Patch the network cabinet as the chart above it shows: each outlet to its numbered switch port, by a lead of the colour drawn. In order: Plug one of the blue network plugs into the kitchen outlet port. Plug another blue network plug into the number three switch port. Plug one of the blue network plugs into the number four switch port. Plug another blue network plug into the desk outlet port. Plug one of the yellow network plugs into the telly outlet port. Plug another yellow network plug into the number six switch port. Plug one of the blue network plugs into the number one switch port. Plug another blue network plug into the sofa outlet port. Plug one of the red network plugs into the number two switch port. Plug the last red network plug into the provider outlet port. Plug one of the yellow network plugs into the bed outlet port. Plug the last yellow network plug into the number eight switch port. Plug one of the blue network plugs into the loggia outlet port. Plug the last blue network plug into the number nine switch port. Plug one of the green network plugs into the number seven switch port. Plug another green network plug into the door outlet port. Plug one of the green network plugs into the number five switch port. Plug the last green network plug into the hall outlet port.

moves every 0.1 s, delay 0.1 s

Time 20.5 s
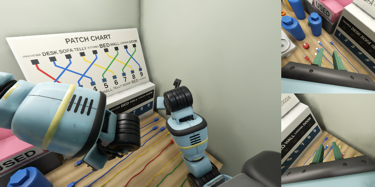C534 R533597361506574567600500492028e557619289 L457597303436574519528500596031e431514271 E478534

R498515514500509500500 L486514508500492500500
R496522521500512500500 L479521512500489500500
R495525526500515500500 L475525515500487500500
R496528527500517500500 L473527516500486500500
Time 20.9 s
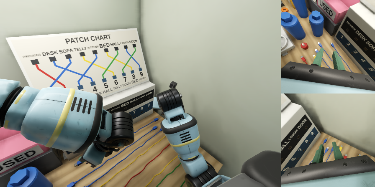C534 R532604368515574565598500478028e555620288 L451604307434574510515500599031e429519273 E478534

R496529527500517500500 L472527517500485500500
R495529527500517501500 L472528516500485500500
R495530527500517501500 L473529515500486500500
R495532525501516500500 L476531515501486500500
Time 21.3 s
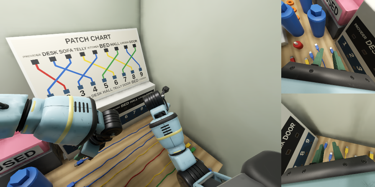C534 R530617379531575559589500453028e547617290 L438616314433574495493501600031e426530276 E478534

R495533522501516500500 L479532514501486500500e496539504
R496534517500514501500 L484534510500488501500e499541503
R496534512500512501500 L488534507500490501500e505537503
R497532507500510500500 L495532505500492500500e506534501
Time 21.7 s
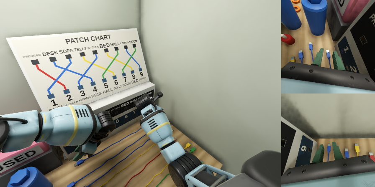C534 R528632388544574551576500435028e540612295 L430630319435574481473501596031e425546278 E478534

R498524504501507500500 L498524504501494500500e504530499
R498514502500504500500 L499514502501497500500
R499505500
R500500500500500501500
